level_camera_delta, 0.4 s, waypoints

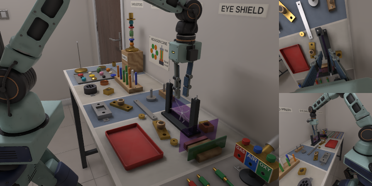R 152 321 717, 0 100 -1, 90 1 43, 26. Base. Camera 461, -1 41 91, 100 1 0

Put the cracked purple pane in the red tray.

R500543501501500499474 B500500500
